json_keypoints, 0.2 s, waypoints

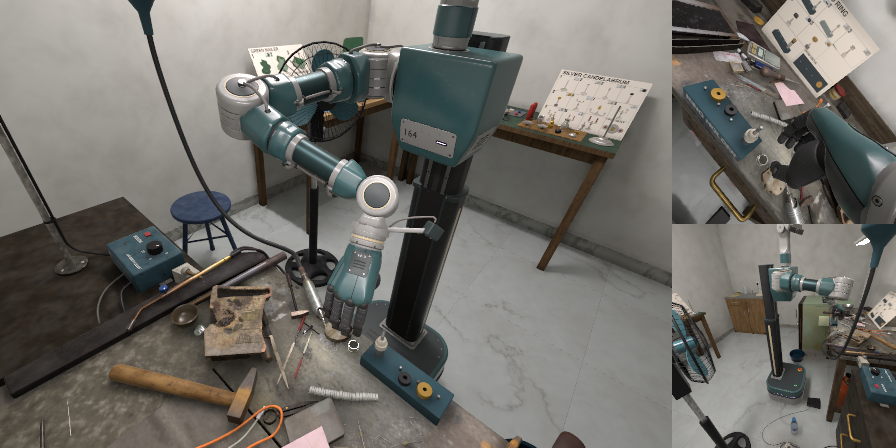R 434 121 887, -1 0 -100, 93 37 -1, 28, tips 15 25 124, 21 69 125, 4 69 125, -12 69 121, -27 71 110. Base. Camera 765 335 1371, -62 -53 -58, -68 74 5
{"arm": {"points": [435.0, 121.1, 1006.6, 411.5, 112.5, 886.8, 456.6, 130.2, 886.5], "thumb": [15.3, 25.3, 123.8], "index": [20.9, 68.6, 125.3], "middle": [4.0, 68.9, 125.0], "ring": [-12.5, 68.7, 121.5], "little": [-27.4, 70.8, 109.5]}, "base": [0.0, 0.0, 0.000]}

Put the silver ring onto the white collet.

{"arm": {"points": [433.6, 121.1, 965.7, 410.4, 112.6, 845.9, 455.0, 130.2, 845.6], "thumb": [14.9, 25.7, 123.8], "middle": [4.1, 69.2, 125.5], "ring": [-12.5, 68.6, 121.5], "little": [-28.0, 71.4, 109.4]}, "base": [0.1, 0.2, 0.000]}
